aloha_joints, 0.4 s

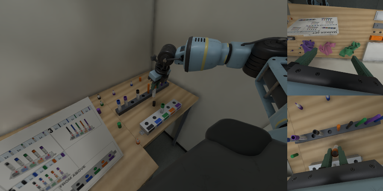R joints 133 58 -113 97 -90 67 30, 573 -350 145, 27 4 -96, 17 -99 0, 19. L joints 4 141 40 73 134 -107 19, 464 374 490, 0 0 -100, 0 100 0, 110. Torso joints 412. Base. Head -31 42. Camera 182 -43 525, 63 -38 -67, -51 -86 0
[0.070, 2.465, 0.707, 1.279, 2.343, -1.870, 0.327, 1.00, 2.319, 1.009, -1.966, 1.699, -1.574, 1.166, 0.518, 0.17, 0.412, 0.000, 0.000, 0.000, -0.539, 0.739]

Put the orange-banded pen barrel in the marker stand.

[0.069, 2.466, 0.706, 1.278, 2.342, -1.870, 0.326, 1.00, 2.358, 1.288, -1.987, 1.993, -1.667, 1.213, 0.549, 0.00, 0.412, 0.000, 0.000, 0.000, -0.538, 0.739]
